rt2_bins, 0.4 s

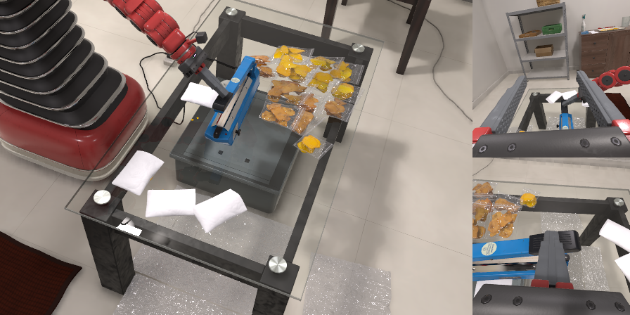R 715 -191 189, 80 -4 -60, -5 -100 0, 0. L 707 77 494, 15 -99 -7, -99 -15 -4, 80. Camera 1060 -1171 1159, -18 61 -77, 93 36 7

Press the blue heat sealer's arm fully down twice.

0 116 138 174 127 122 128 121 128 128 128 128 128 128 0
